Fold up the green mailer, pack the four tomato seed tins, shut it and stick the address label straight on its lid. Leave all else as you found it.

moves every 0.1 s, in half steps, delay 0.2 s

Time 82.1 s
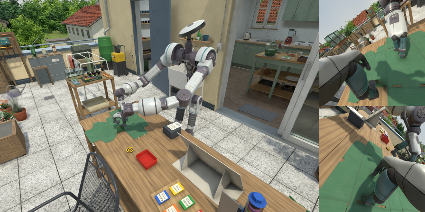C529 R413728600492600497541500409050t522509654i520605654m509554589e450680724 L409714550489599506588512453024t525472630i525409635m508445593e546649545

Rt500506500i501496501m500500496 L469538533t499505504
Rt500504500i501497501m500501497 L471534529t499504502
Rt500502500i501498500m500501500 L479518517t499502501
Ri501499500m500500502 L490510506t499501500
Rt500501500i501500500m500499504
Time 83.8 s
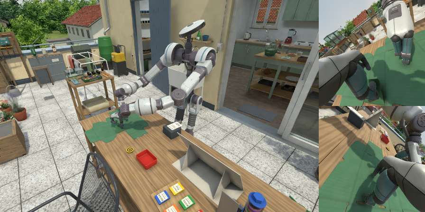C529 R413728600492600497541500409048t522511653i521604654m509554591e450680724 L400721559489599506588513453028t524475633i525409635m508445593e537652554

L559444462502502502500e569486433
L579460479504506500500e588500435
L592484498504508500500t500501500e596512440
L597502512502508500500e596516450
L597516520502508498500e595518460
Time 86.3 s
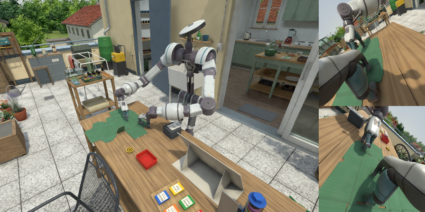C529 R413728600492600497541500409048t521510653i520604654m509554591e450680724 L460731568491599507579512440029t524476634i525409635m508445593e593661532

Lt501498500
Lt501497500
L492508506
L492500506
L490488508t502496499
L488474510
L485460515t502495497
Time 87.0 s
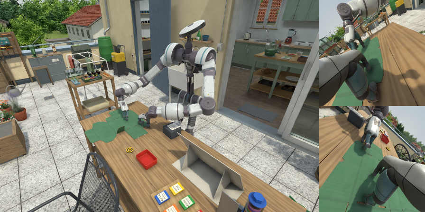C529 R413728600492600497541500409048t521510653i521604654m509554591e450680724 L460730569491599507579512440030t523477635i525409635m508445593e592661531

L479454521
L473456529
L467462537t500495497
L462474546e462492503
L458486548
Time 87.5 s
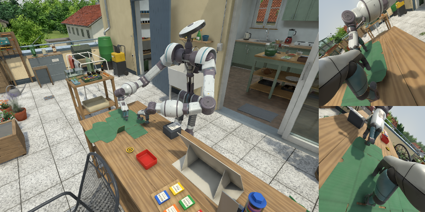C529 R413728600492600496541500409049t520509653i521603654m509554591e450680724 L457719572490599507579512440028t525476633i525409635m508445593e589658530

L458500548t499499501
L460510544t498500502
L462520542t498502503
L465528537t497504504
L467532537t498504504
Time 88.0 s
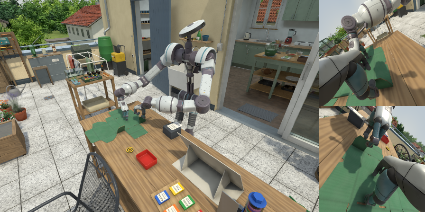C529 R413728600492600496541500409048t520510653i521604654m509554591e450680724 L448714584490599507579512440022t526470629i525409635m508445593e580657532

L469530533t499503502
L479524523
Lt500502501
Lt500501500
hold
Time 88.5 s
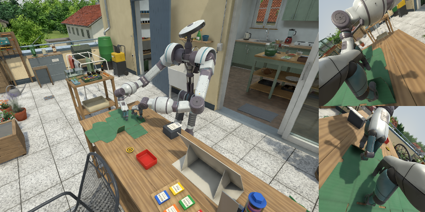C529 R413728600492600496541500409048t520510653i521604654m509554591e450680724 L441721592490599508579512440028t523475634i525409635m508445593e573662538

Lt501500500
Lt501500500
L504494490
L517466469t501499499e523476475
L526444443502500502500e539464462
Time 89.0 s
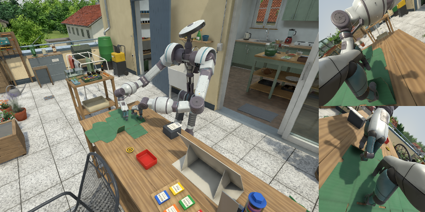C529 R413728600492600496541500409049t521510653i521603654m509554591e450680724 L441721592490599508579513440029t523476634i525409635m508445593e573662538

L527446421502498502500
L520468407502496500500
L512488401502496498500
L504502396502496498500
L502508394500494500500
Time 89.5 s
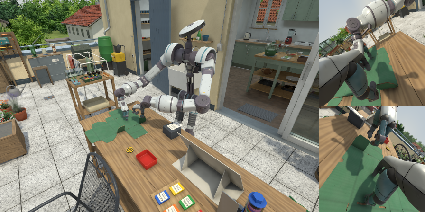C529 R413728600492600496541500409049t520510653i521603654m509554591e450680724 L448710577488599508580514441028t524475633i525409635m508445593e582655530

L502514394500494500500
L504522398500494498500e510492494
L502536402
L500548406498496498500
L501564416498494498500
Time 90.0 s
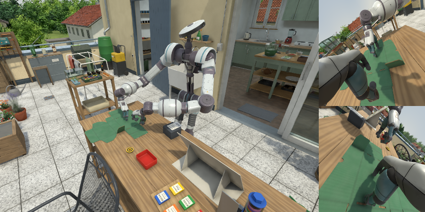C529 R413728600492600496541500409049t520510653i521603654m509554591e450680724 L450712548488599508582514445028t524475633i525409635m508445593e587653528

L501576430
L500576448498496498500
L497558472
L496536490e492506504
L496520500
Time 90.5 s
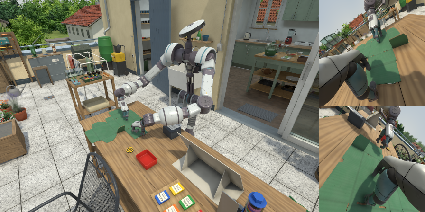C529 R413728600492600496541500409049t520510653i521603654m509554591e450680724 L451727531489599508584513448028t524475633i525409635m508445593e584658531

L498514500
L496512504
L492512506
L488510510t500501501
L488510512
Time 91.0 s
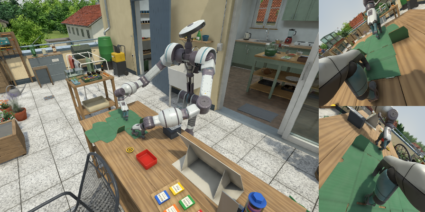C529 R413728600492600496541500409049t520510653i521603654m509554591e450680724 L451731530490599507585512448027t524475632i525409635m508445593e583659532

L488510510
L490510508
Lt501500501
Lt501500501
hold
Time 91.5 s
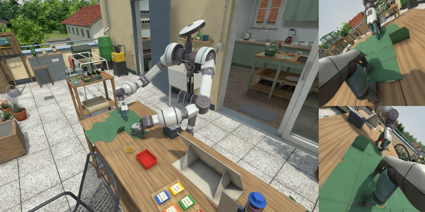C529 R413728600492600496541500409049t520510653i521603654m509554591e450680724 L449731531490599506585512448028t524476633i525409635m508445593e582659532

hold
L492504506
L488496506t501499501
L488484508
L486470511t502498500
L483458517t502497498
L477454525
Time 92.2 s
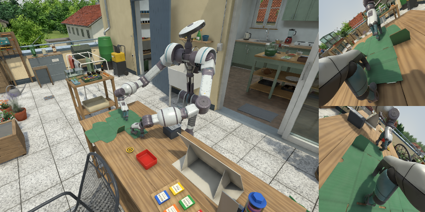C529 R413728600492600496541500409049t520509653i521603654m509554591e450680724 L449729532490599506584512448030t523478636i525409635m508445593e582658532

L469456537t502495497
L468464539t502495497e484482497
L488484512504500506500t502494497
L513508477508500510500
L530538457508498512500t500499500
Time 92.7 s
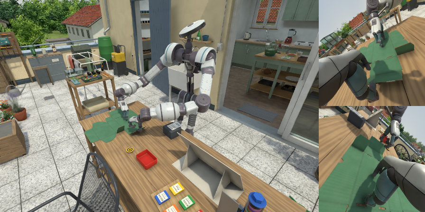C529 R413728600492600496541500409049t520509653i521602654m509554591e450680724 L444716537488599507584514447027t525474633i525409635m508445593e580653530

L528548457509498514500t499502501
L517562477508500512500
L500560494506500508500
L484540513504500506500
L479518521502500504500t500501500e490510510
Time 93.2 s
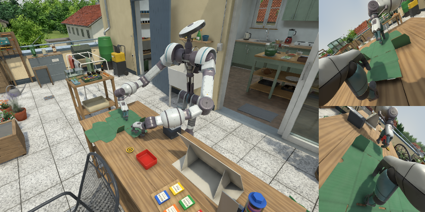C529 R413728600492600496541500409049t520508653i521602654m509554591e450680724 L450728530478597514582526449027t524474633i525409635m508445593e587663534

L477504527502500504500e490504504
L475496531502500504500
L477484529504500504500
L485458515
L485440515502500502500
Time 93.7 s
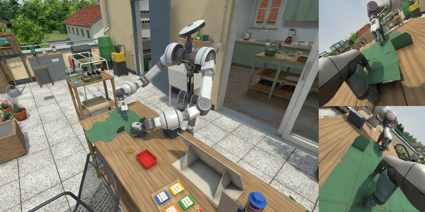C529 R413728600492600496541500409049t520508653i521602654m509554591e450680724 L445729536475596515581529449028t524476633i525409635m508445593e585665536

L481432521
L473428533e491470484
L464426543502500502500e483468485
L456432554504500504500
L450442560506500508500
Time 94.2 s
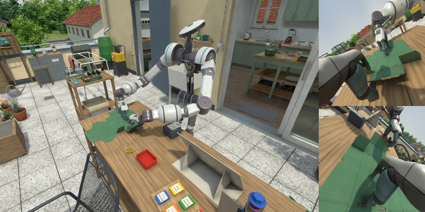C529 R412728600492600496541500409049t520508653i521602654m509554591e450680724 L439709544473595516581532450028t524476633i525409635m508445593e583658532

L447454566506500508500
L443466570506500508500t500499500
L441480572506500508500e457506520
L441496572506500510500m500501499e457512526
L444510564504500510500
